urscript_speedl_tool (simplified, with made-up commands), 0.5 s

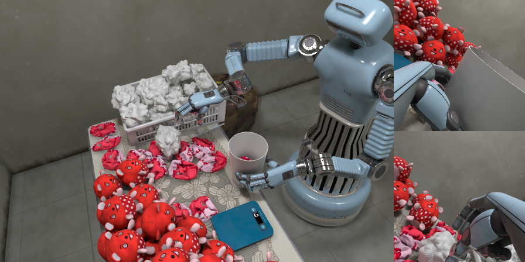R -96 828 870, -29 95 -9, -93 -31 -22, 56, tips 16 52 128, 26 125 128, 7 125 128, -9 63 71, -21 61 62. L 124 914 700, -59 32 75, 79 -1 62, 108, tips 16 -25 127, 25 -156 127, 7 -154 128, -11 -150 123, -27 -153 106. Camera 1711, -6 71 70, 100 9 0

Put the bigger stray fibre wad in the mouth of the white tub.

right: speedl(in_tool([-0.056, 0.042, 0.047, -0.16, -0.09, 0.14]), a=5)
right: rq_move(121)
right: set_thumb([0.000, 0.000, 0.000])
right: set_index([0.000, 0.000, 0.000])
right: set_middle([0.000, 0.000, 0.000])
right: set_ring([0.000, 0.000, 0.000])
right: set_little([0.000, 0.000, 0.000])
left: speedl(in_tool([0.000, 0.000, 0.000, 0.00, 0.00, 0.00]), a=5)
left: rq_move(21)
left: set_thumb([0.000, 0.000, 0.000])
left: set_index([0.000, 0.000, 0.000])
left: set_middle([0.000, 0.000, 0.000])
left: set_ring([0.000, 0.000, 0.000])
left: set_little([0.000, 0.000, 0.000])
